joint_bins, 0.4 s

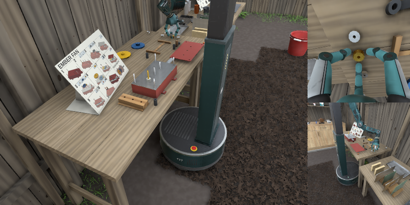R joints 44 20 59 -41 -79 -85, 319 -330 843, 0 0 -100, 65 76 0, 46, tips 0 -31 152, 27 16 153, -27 15 152. Torso joints 835. Base. Camera -361 1184 1543, 39 -66 -64, -88 -46 -6

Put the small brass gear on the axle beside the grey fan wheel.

128 130 121 127 132 132 75 128 130 128 126 127 128 130 127 128 128 128 128 128
